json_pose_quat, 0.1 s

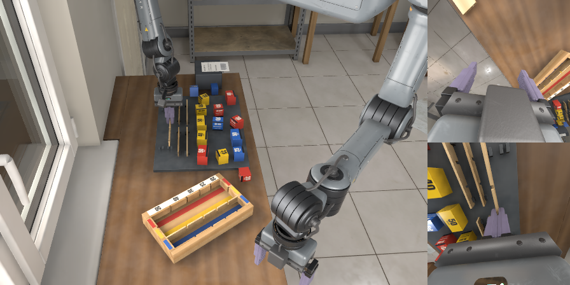R 110 -448 60, 0 0 -100, 67 -74 0, 3. L 460 214 205, 0 0 -100, 0 -100 0, 94. Base. Camera 895 374 946, -59 -46 -66, -63 78 1
{"right": {"position": [0.110, -0.448, 0.060], "rotation": [0.001, 0.934, 0.359, 0.001], "gripper": 0.003}, "left": {"position": [0.460, 0.214, 0.205], "rotation": [0.000, -1.000, 0.000, 0.000], "gripper": 0.094}, "base": [0.000, 0.000, 0.000]}

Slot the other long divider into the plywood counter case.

{"right": {"position": [0.117, -0.439, 0.098], "rotation": [0.001, 0.940, 0.342, 0.001], "gripper": 0.000}}
